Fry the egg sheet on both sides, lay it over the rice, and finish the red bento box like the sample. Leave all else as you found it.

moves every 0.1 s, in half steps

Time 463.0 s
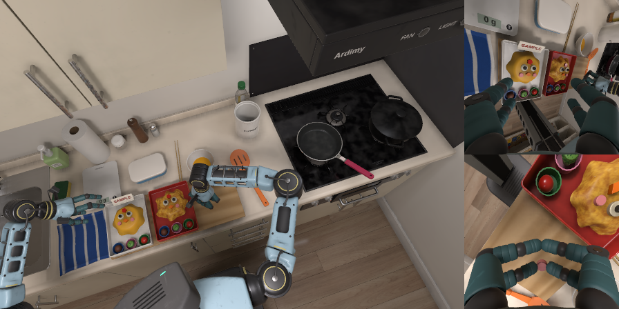C563 R450778335493599488416501554000t519493609i519507608m481514608r481487609e530712325 L356740318547585524575447539086t519551631i519449631m481449631r481551631e333714230

R371498466
R373498465
R371498466e376502496
R372500468
R375504469m500498499
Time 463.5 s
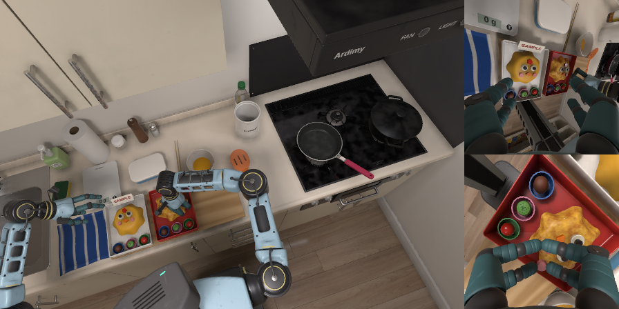C563 R421778328494599488416502554000t519493609i519507608m481514608r481487609e503713327 L356740318547585524575447539086t519551631i519449631m481449631r481551631e333714230

R386512471
R418528477502500503500
R455544488
R483542496
R497530499
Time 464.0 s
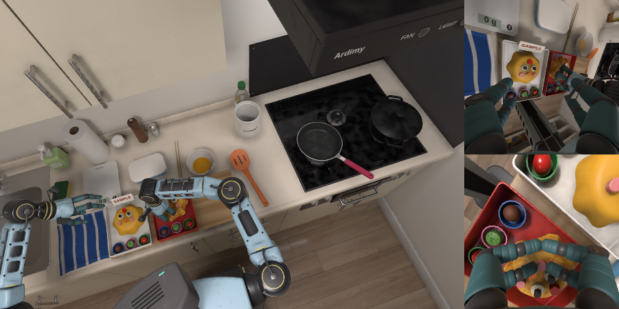C563 R407785325493599488416501554000t519493609i519507608m481514608r481487609e487718322 L356740318547585524575447539086t519551631i519449631m481449631r481551631e333714230

R502514499
hold
hold
hold
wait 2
Rt500497500i500502500m500500499r500500499
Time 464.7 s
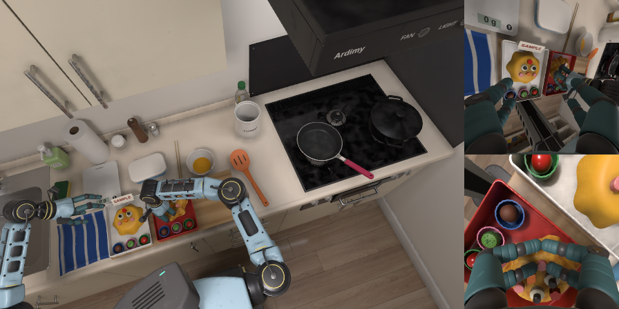C563 R407786325493599488416500554000t519493609i519507608m481514608r481487609e487719322 L356740318547585524575447539086t519551631i519449631m481449631r481551631e333714230

Rt500491500i500508500m500504500r500496500
Rt500488501i500512501m500506501r500494501
Rt500490501i500511501r500494501
hold
Rt500498500i500503500r500498500
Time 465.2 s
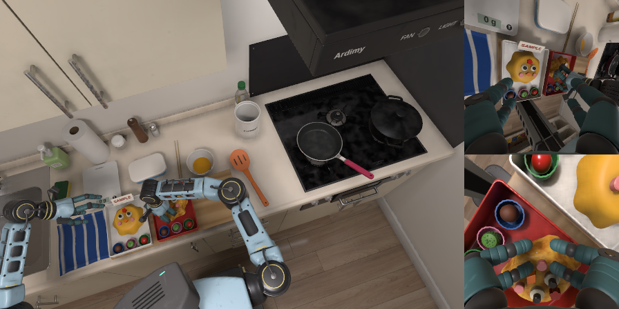C563 R407786325493599488416500554022t519481610i519519609m481519609r481481609e487719322 L356740318547585524575447539086t519551631i519449631m481449631r481551631e333714230

hold
R503496498
R503484498
R502470499
R502456499e496474500
R503450498
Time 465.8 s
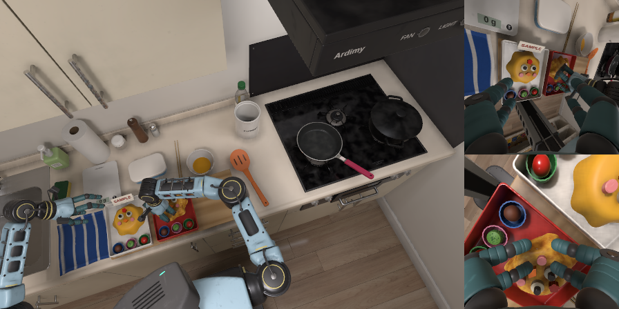C563 R407782325492599488416500554023t519480609i519520609m481520609r481480609e487717322 L356740318547585524575447539086t519551631i519449631m481449631r481551631e333714230

R503462498
hold
hold
hold
hold
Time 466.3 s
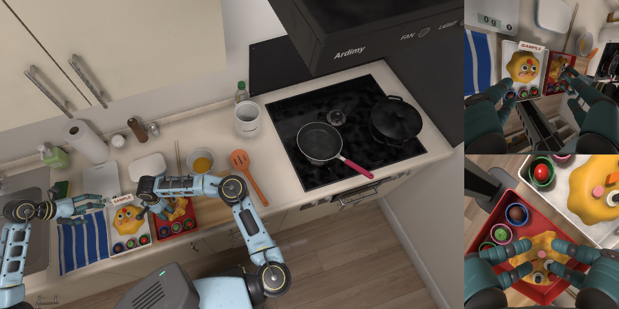C563 R407777325493599488416500554023t519480609i519520609m481520609r481480609e487714322 L356740318547585524575447539086t519551631i519449631m481449631r481551631e333714230

R503474498t500491503i500509503m500509503r500492503
R503444498t500480515i500522518m500522518r500478518
R505408492497500502500t500470520i500534521m500534521r500466521
R507386484495500503500t500474516i500526516m500526516r500474516
R509374473490500506500t500485507i500518506m500518506r500482506e514452501
